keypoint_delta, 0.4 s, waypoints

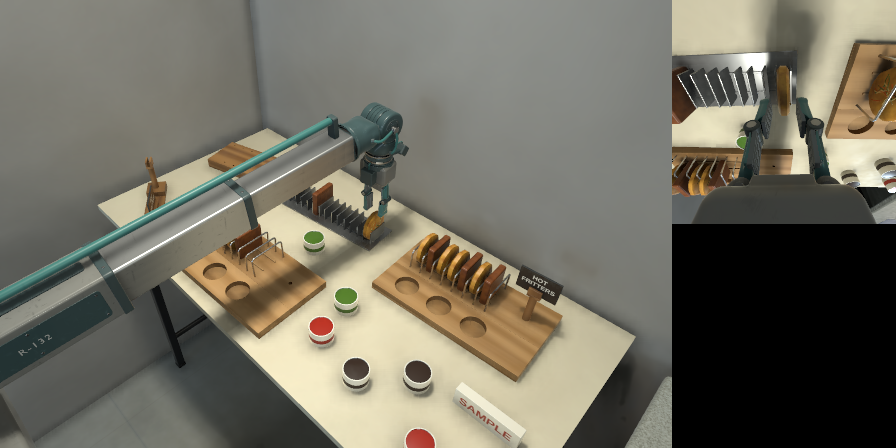R 96 755 950, 0 100 0, 78 0 -63, 30. Base. Camera 1636, 0 65 76, 100 0 0

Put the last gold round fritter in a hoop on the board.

R500523499499500501499500501 B500500500
